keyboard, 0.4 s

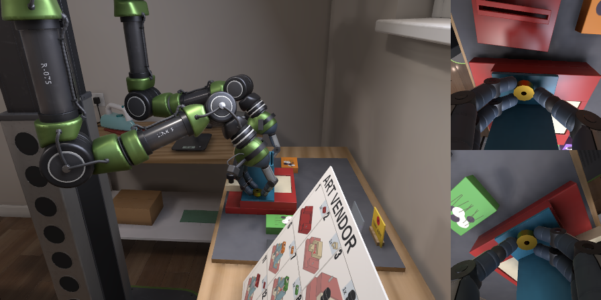R 65 424 738, 14 97 18, -81 1 59, 19, tips 0 -18 145, 12 18 147, -12 16 146. L 90 425 907, -5 97 -22, 98 0 -19, 18, tips 0 18 145, 12 -19 146, -12 -17 146. Base. Camera 506, -2 39 92, 100 5 0

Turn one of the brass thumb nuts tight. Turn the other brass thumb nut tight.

R> d1 q32 z3 thumb 0 2 -1 index 0 -3 -1 middle 0 -2 0 L> a1 q32 x1 thumb 0 -3 0 index 0 3 1 middle 0 2 0
